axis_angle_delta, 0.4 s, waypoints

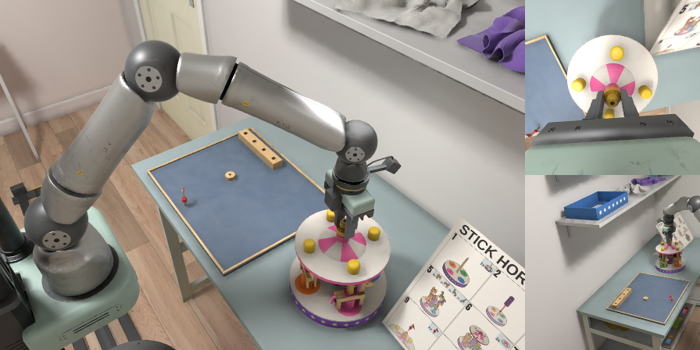R 533 -306 992, 1 0 -100, -19 -98 0, 30. Camera 55 -749 1708, 40 63 -67, 83 -56 -3

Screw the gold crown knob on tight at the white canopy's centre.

position: 0.0 0.0 -0.1; rotation: 0.00 0.00 -1.00 53.3; gripper: 0.1
